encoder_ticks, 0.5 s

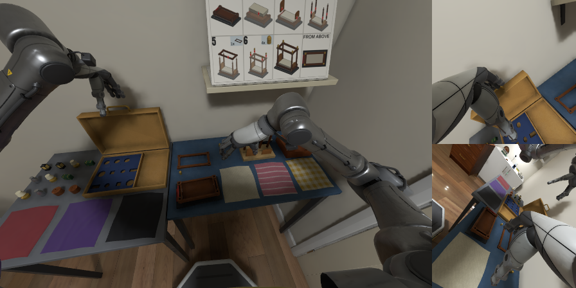R joints 39 48 -27 139 77 -83 -15, 492 -120 211, 21 0 -98, 0 100 0, 104, tips 9 -10 133, 25 112 135, 6 113 135, -11 113 131. L joints 52 63 -19 123 63 -102 52, 621 320 371, 0 0 -100, -100 0 0, 104, tips 9 10 133, 25 -112 135, 7 -113 135, -11 -113 131. Torso joints 710. Base. Head -4 45. Camera 140 -5 631, 70 -5 -71, -7 -100 0
2487,2599,1742,3631,2928,1101,1877,104,9,-10,133,25,112,135,6,113,135,-11,113,131,2642,2765,1831,3442,2767,882,2642,104,9,10,133,25,-112,135,7,-113,135,-11,-113,131,710,0,0,2048,2003,2560

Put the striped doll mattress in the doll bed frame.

2487,2601,1743,3635,2928,1101,1879,104,9,-10,133,25,112,135,7,113,135,-11,113,131,2642,2767,1832,3446,2768,881,2643,104,9,10,133,25,-112,135,7,-113,135,-11,-113,131,710,24,2,2103,2003,2559
